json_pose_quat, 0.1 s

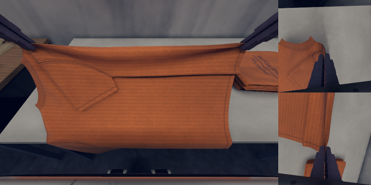R 449 -309 249, 44 0 -90, 90 0 44, 4. L 447 317 249, 44 0 -90, 90 0 44, 4. Base. Head 0 52. Camera 145 0 408, 62 0 -78, 0 -100 0
{"right": {"position": [0.449, -0.309, 0.249], "rotation": [0.160, 0.689, 0.689, 0.160], "gripper": 0.004}, "left": {"position": [0.447, 0.317, 0.249], "rotation": [0.161, 0.689, 0.688, 0.159], "gripper": 0.004}, "base": [0.000, 0.000, 0.000], "head": [0.002, 0.902]}

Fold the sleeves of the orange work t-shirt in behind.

{"right": {"position": [0.479, -0.309, 0.228], "rotation": [0.151, 0.691, 0.691, 0.151], "gripper": 0.000}, "left": {"position": [0.477, 0.317, 0.228], "rotation": [0.151, 0.690, 0.692, 0.150], "gripper": 0.000}, "head": [0.000, 0.902]}
